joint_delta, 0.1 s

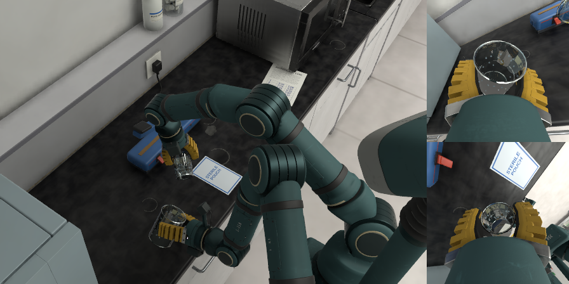R joints -18 55 -28 76 -6 68 54, 605 -198 146, -26 -14 -96, -73 -62 29, 50. L joints -56 70 -26 131 42 -71 -23, 507 -16 109, 96 4 -27, -11 -85 -52, 62. Torso joints 111. Camera 97 490 1197, 33 -57 -75, -83 -56 5

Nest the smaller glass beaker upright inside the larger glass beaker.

R500510491480529561558483 L505501502494502489449487
